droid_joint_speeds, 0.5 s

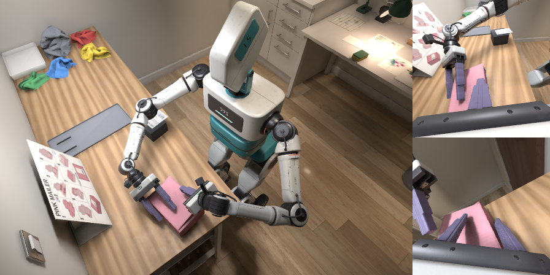R joints 73 21 -83 61 -43 54 -35, 563 70 77, -5 89 -46, 74 -28 -61, 81. L joints 53 46 -42 106 -79 75 -39, 458 71 150, 4 -77 -64, -100 -5 0, 0. Torso joints 297. Base. Camera 688 494 1157, -39 -44 -81, -73 69 -3

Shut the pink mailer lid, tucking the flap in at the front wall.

[0.02, -0.02, 0.01, -0.04, 0.01, 0.03, 0.00, 0.37, -0.20, -0.02, -0.06, -0.09, -0.09, -0.14, -0.22, 1.00, 0.000, 0.000, 0.000, 0.000]
